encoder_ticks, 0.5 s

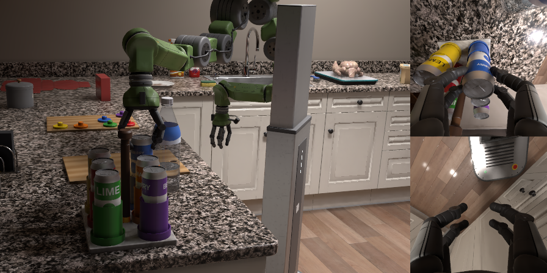R joints 1 -27 -6 122 146 107 62, 245 -199 809, 0 0 -100, 12 99 0, 40, tips 18 -28 147, 18 28 146, -18 28 146, -18 -28 146. L joints 88 47 32 24 32 -115 -16, 70 843 1095, -11 17 -98, -82 -57 0, 38, tips 19 27 146, 18 -27 146, -18 -28 146, -18 28 146. Torso joints 829. Base. Camera -575 1971 1471, 37 -89 -26, -92 -39 3
2061,1737,1978,3432,3709,3261,2753,40,18,-28,147,18,28,146,-18,28,146,-18,-28,146,3053,2584,2417,2324,2407,735,1864,38,19,27,146,18,-27,146,-18,-28,146,-18,28,146,829,0,0,2048

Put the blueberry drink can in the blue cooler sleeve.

2061,1738,1978,3431,3710,3261,2753,40,18,-28,147,18,28,146,-18,28,146,-18,-28,146,3052,2571,2385,2334,2378,789,1840,23,19,9,140,19,-4,139,-17,0,135,-17,2,137,829,0,0,2048
